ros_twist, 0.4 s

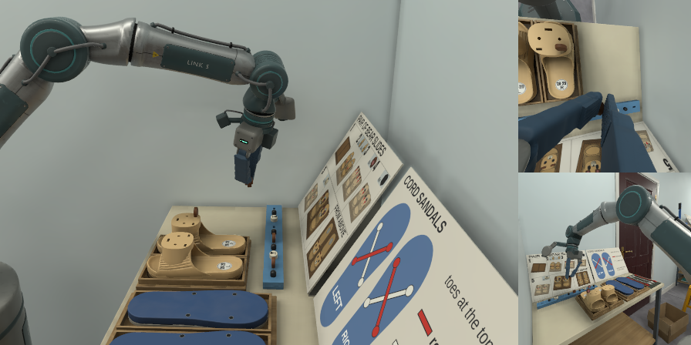R 640 -168 151, 0 33 -95, 82 54 19, 6. Base. Camera 111 -1013 517, 52 78 -34, 83 -56 0

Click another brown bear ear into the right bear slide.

twist: {linear: {x: -0.096, y: 0.016, z: 0.009}, angular: {x: 0.05, y: 0.01, z: 1.64}}
gripper: {position: 0.006}
cmd_vel: {linear: {x: 0.000, y: 0.000}, angular: {z: 0.000}}
